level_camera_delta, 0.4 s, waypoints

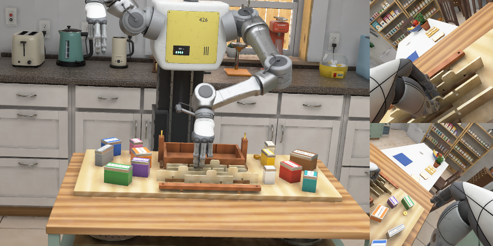R -274 302 1982, 0 100 0, 18 0 -98, 104, tips 9 -10 133, 26 112 135, 7 113 135, -11 43 71. L 79 644 1811, 1 100 -6, -5 6 100, 2, tips 17 -40 135, 26 -58 136, 7 -58 136, -11 -44 72. Base. Camera 715, 1 27 96, 100 -5 0

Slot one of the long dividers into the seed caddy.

R500500500t500500500i500500500r500500501 L500480500500499500498t502479492i498507497m499509495r500500497 B500500500
